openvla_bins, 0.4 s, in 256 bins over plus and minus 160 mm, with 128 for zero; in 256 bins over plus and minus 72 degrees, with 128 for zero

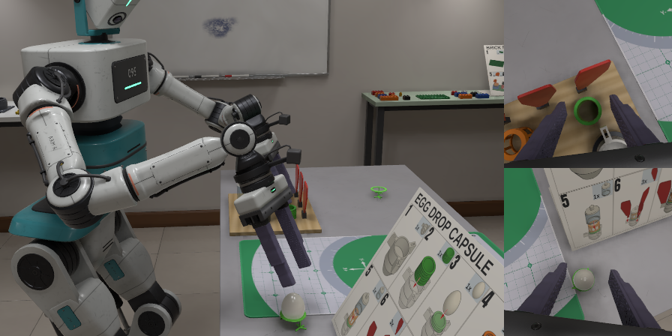R 78 185 1016, 40 91 9, -44 27 -86, 68. L 98 73 1513, 43 89 18, -20 29 -94, 70. Base. Camera 589, -1 -96 -29

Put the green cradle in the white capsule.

127 152 139 128 128 128 136 127 146 136 128 128 128 139 128 128 128
